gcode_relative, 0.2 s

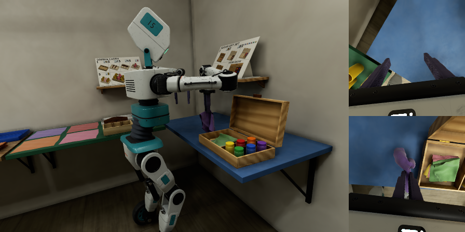R 366 -196 978, 0 0 -100, -22 -97 0, 10. L 446 219 977, 0 0 -100, 60 -80 0, 100. Base. Camera -398 -1081 1234, 49 84 -23, 85 -51 -8

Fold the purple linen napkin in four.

T1 G91 G1 X-5.1 Y-25.3 Z-2.8 A0.0 B0.3 C0.5 S5.1
